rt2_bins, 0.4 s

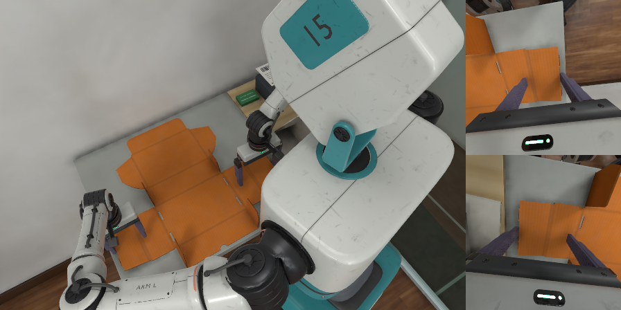R 377 -117 772, 0 1 -100, 25 97 1, 128. L 491 336 773, -1 -2 -100, 24 97 -2, 88. Base. Camera -67 376 1847, 43 -37 -82, -70 -71 -4

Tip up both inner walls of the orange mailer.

0 133 147 155 128 128 128 3 123 110 154 128 128 128 84 128 128 128
